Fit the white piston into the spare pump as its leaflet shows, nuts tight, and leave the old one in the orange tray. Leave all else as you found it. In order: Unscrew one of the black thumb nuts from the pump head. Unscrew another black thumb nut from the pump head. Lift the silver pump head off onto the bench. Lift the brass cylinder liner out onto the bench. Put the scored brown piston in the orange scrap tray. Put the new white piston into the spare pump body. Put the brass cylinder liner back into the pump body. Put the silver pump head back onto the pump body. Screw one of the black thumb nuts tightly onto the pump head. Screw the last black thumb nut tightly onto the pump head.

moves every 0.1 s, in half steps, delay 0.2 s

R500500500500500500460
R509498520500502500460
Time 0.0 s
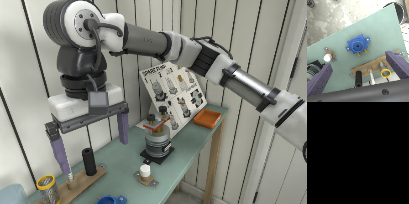C523 R472562317501600500426500433110e534527379

R523496550500506500460
R535494578500508500500
R540494593500510500460
R542496597500510500460
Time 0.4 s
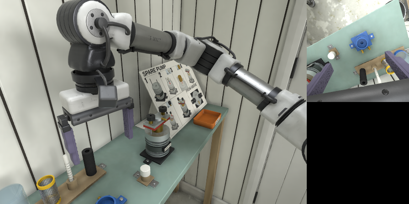C523 R475562325500600500424500435100e538527382

R543496600500510500463
R543496600500510500500
R543498600502510498500
R544502598502510498500e576506532
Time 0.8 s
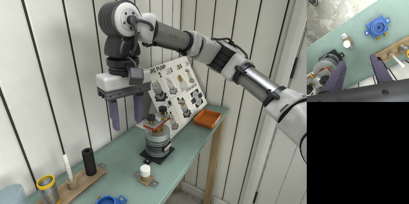C523 R485560346500600499420499441043e554529394

R542506595500510500500e586484521
R536512584500510500500e575488515
R528520567500508500500
R518520541
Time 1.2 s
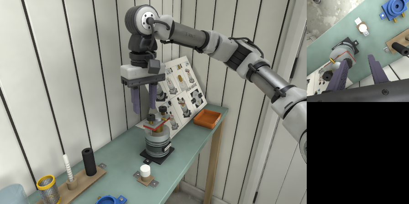C523 R494561367500600500415499447041e571529401

R507510517
hold
hold
R500502500502502498500
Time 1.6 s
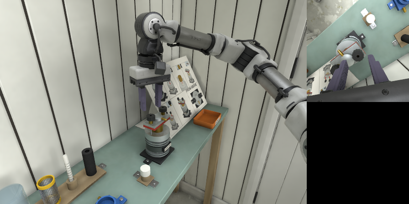C523 R497564374499600499414499449041e579531404

R500506500502508498500
R500512500500516500500
R500514502500518500500
R500514502500520500500
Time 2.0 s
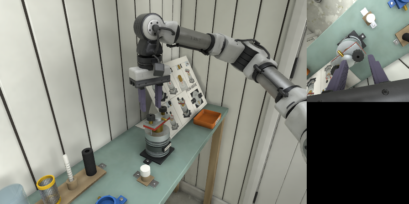C523 R497565374500600501412500452041e579531404

R498520500500526500500
R500526500500538502500
R500520500500566502500
R500510500500592500500
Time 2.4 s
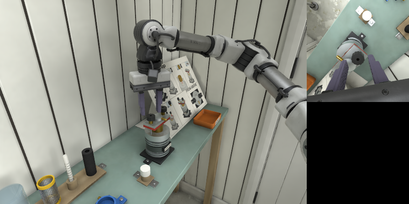C523 R497569375500600500405501469041e579531404

R500504500500604500500
R500502500500608502500e507486495
R500502500500608502500e504494499
R500504500498608502500e500506502
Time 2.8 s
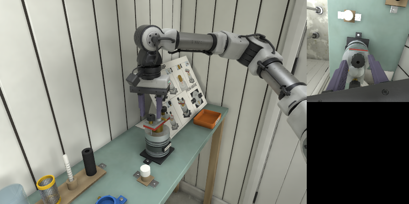C523 R497571375500600501407500536041e582526402

R500502500500608500500e502498500
R500502500500608500500e498506502
R500502500500608500500e500498500
R500504500500608502500e500506502
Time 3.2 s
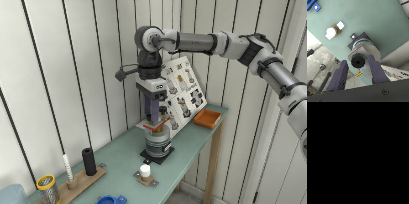C523 R497572375500600501462500593041e582526402

R500502500500608502500e502500500
R500504500500608500500e498506502
R500504500500608500500e500496498
R500504500500606500500e500498500
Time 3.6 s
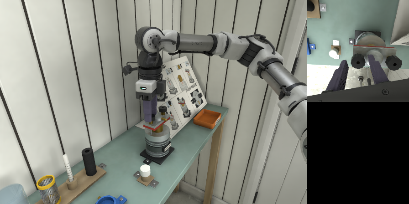C523 R497573375500600500541500591041e582526402

R500502500500606500500e502498500
R500502500500608502500e500504502
R500504500500608502500e502502500
R500502500500608500500e500504502
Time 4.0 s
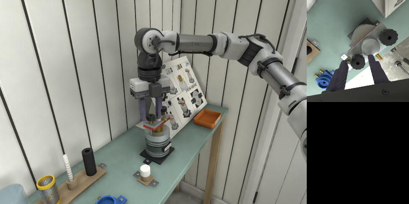C523 R497573375500600500594500534041e582526402

R500502500500608500500e498502500
R500504500500600500500
R500502500500562500500
R500498500500522500500
